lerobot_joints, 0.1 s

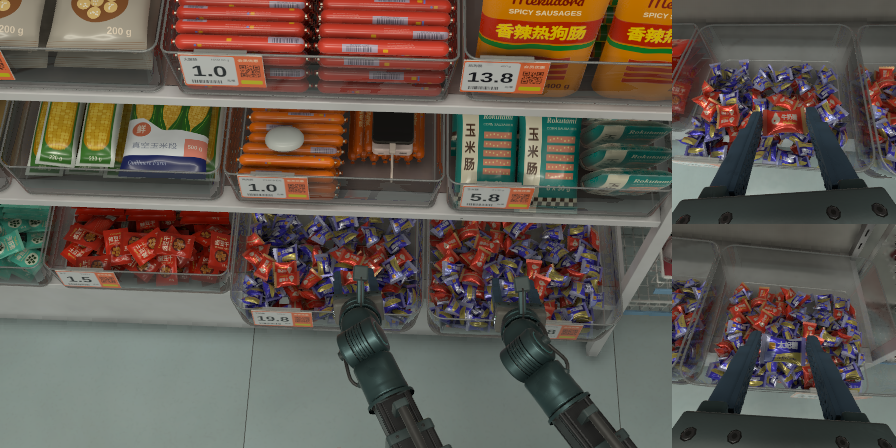R joints -36 51 51 -36 -52 -130, 640 124 494, 77 -1 -64, -1 -100 0, 49. L joints 27 29 37 22 -44 152, 647 405 492, 76 10 -64, 14 -99 1, 47. Torso joints 156. Camera -100 363 2168, 45 4 -89, 5 -100 -2
{"right_j1.pos": -36.1, "right_j2.pos": 51.2, "right_j3.pos": 51.3, "right_j4.pos": -36.1, "right_j5.pos": -51.7, "right_j6.pos": -130.4, "right_grip.pos": 61, "left_j1.pos": 27.0, "left_j2.pos": 29.1, "left_j3.pos": 36.6, "left_j4.pos": 22.1, "left_j5.pos": -43.7, "left_j6.pos": 151.7, "left_grip.pos": 59, "t1.pos": 156.3}

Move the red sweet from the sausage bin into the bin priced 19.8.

{"right_j1.pos": -36.3, "right_j2.pos": 49.9, "right_j3.pos": 49.9, "right_j4.pos": -37.2, "right_j5.pos": -51.2, "right_j6.pos": -129.6, "right_grip.pos": 57, "left_j1.pos": 27.1, "left_j2.pos": 27.9, "left_j3.pos": 35.4, "left_j4.pos": 22.8, "left_j5.pos": -42.9, "left_j6.pos": 151.1, "left_grip.pos": 54, "t1.pos": 128.7}
